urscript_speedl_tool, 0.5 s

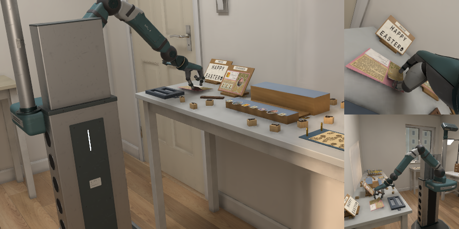R 87 452 2017, 16 98 15, 86 -21 46, 19, tips 15 20 124, 15 65 125, 7 44 72. Base. Camera 1283, -2 28 96, 100 8 0

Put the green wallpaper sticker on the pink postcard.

speedl(in_tool([0.002, -0.003, 0.019, 0.53, -0.12, -0.14]), a=5)
rq_move(213)
set_thumb([0.001, 0.008, 0.001])
set_index([0.000, 0.000, 0.000])
set_middle([0.000, 0.000, 0.003])
set_base([0.000, 0.000, 0.000])
